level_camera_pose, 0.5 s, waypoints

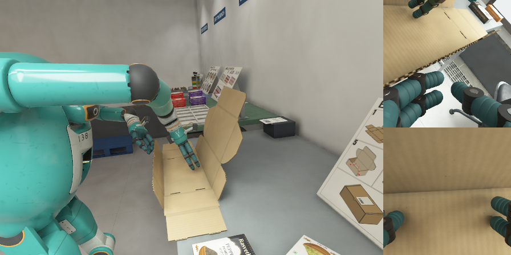R -30 375 794, 37 93 2, 14 -4 -99, 93, tips 0 -55 146, 12 54 147, -12 54 146. L -212 327 826, 45 47 -76, -56 -51 -65, 7, tips 0 13 145, 12 -12 146, -12 -12 147. Base. Camera 1197, -3 29 96, 100 9 0
R492594448537593502514496401093t500500500i500500500m500500500 L447582456545547424444449435007t500500500i500500500m500500500 B500500500

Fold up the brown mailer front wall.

R492590448537593502514496401093t500498500m500496501 L439583464546549426456440433008m500499500
